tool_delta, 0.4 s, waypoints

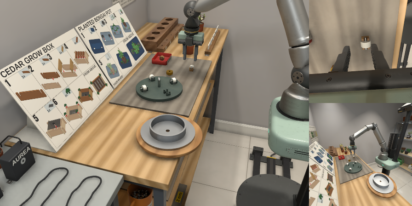R 159 565 1290, 0 100 1, 95 0 -32, 40. Base. Camera 636, -1 53 84, 100 2 0

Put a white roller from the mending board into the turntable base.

R495513500499500500500 B500500500
